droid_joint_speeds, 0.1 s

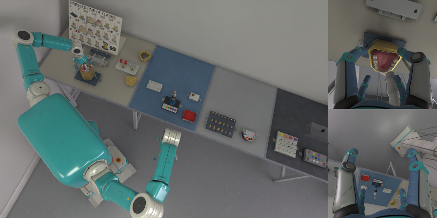R joints -16 134 31 112 -47 82 122, 338 -364 1281, 0 0 -100, 0 100 0, 126, tips 0 -73 123, 72 0 123, 0 72 123, -72 0 123. L joints 66 92 -93 106 -87 58 22, 371 486 989, 0 -1 -100, 100 -8 0, 86, tips 0 50 124, 50 0 124, 0 -50 123, -50 0 123. Torso joints 584. Base. Camera 76 -472 2419, 32 22 -92, 73 -67 10

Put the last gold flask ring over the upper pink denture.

[0.00, 0.00, 0.00, 0.00, 0.00, 0.00, 0.00, 0.00, 0.000, 0.000, 0.000, 0.000, 0.000, 0.000, 0.000, 0.000, 0.000, 0.000, 0.000, 0.000, 0.09, 0.11, 0.08, 0.07, 0.08, 0.15, -0.03, 0.31, 0.000, 0.000, 0.000, 0.000, 0.000, 0.000, 0.000, 0.000, 0.000, 0.000, 0.000, 0.000, 0.000, 0.000, 0.000, 0.00]
